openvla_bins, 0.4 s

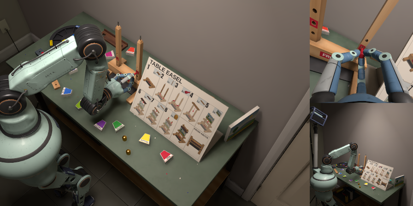R -116 -127 1547, 66 -54 53, 75 54 -39, 9, tips 0 -12 146, 12 7 146, -11 6 146. Base. Camera 1304, 0 -58 -81

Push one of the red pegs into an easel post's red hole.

132 125 131 128 128 128 0 128 128 128 128 128 128 128 128 128 128 128 128
